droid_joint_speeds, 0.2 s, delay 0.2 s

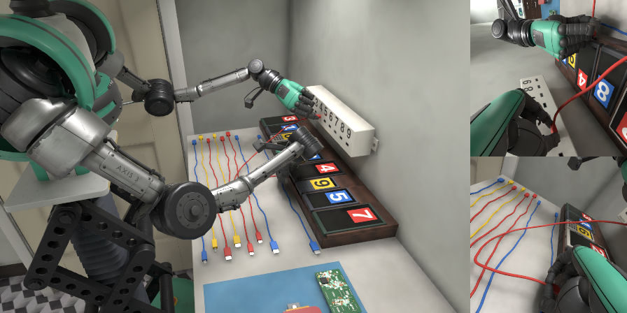R joints 38 13 -37 70 67 -71 -50, 488 5 882, -11 12 -99, 24 97 9, 0, tips 18 39 106, 20 53 109, 6 45 63, -10 43 56, -22 42 51. L joints 34 20 -20 81 70 -55 -112, 634 103 1017, 82 -16 -55, 18 98 -3, 1, tips 17 -36 124, 16 -59 126, 7 -45 63, -11 -43 56, -22 -42 51. Torso joints 363. Base. Camera 214 -686 1418, 18 83 -52, 97 -25 -6

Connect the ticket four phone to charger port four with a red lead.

[0.00, 0.00, 0.00, -0.01, 0.00, 0.00, 0.00, 1.00, 0.000, 0.000, 0.000, 0.000, 0.000, 0.000, 0.000, 0.000, 0.000, 0.000, 0.000, 0.000, 0.000, 0.000, 0.000, 0.04, -0.02, 0.00, -0.08, 0.02, 0.01, -0.05, 1.00, 0.000, 0.000, 0.000, 0.000, 0.000, 0.000, 0.000, 0.000, 0.000, 0.000, 0.000, 0.000, 0.000, 0.000, 0.000, 0.000, 0.000, 0.000, 0.00]
